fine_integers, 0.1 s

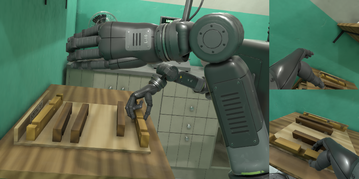R 342 -277 44, 1 41 -91, 100 0 1, 32, tips 15 23 124, 23 70 125, 6 71 125, -10 41 59, -21 38 55. L 497 261 350, 34 -88 -33, -94 -34 -5, 96, tips 15 12 123, 21 -106 124, 4 -106 125, -13 -107 122, -28 -104 102. Base. Camera 489 832 406, -10 -97 -22, -99 8 11
34217,-27674,4396,-19862,-19984,-4394,3211,1475,2334,12425,2320,7013,12528,594,7078,12520,-972,4062,5933,-2119,3773,5546,49678,26088,35039,17402,-12681,12773,9600,1504,1196,12309,2112,-10564,12424,394,-10617,12530,-1257,-10691,12154,-2815,-10437,10222,0,0,0

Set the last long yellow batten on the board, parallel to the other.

34292,-27635,4688,-19860,-19982,-4397,3222,1496,2342,12431,2420,7026,12528,590,7105,12517,-979,4052,6272,-2089,3876,5807,49693,26067,35036,17407,-12685,12768,9600,1503,1195,12310,2112,-10562,12425,394,-10616,12531,-1257,-10692,12153,-2815,-10436,10223,-3,-7,0
